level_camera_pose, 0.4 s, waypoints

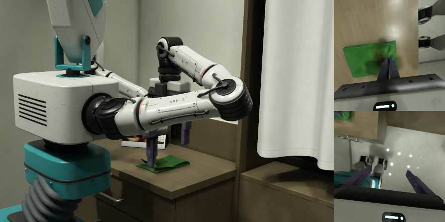R 11 319 1230, 0 100 0, 69 0 -72, 128. L -50 545 1637, 0 100 0, -73 0 -68, 5. Camera 1405, 0 20 98, 100 -2 0
R503580558500600500569500428128 L488636659500600500427500432005

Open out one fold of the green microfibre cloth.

L488636660500600500427500432006
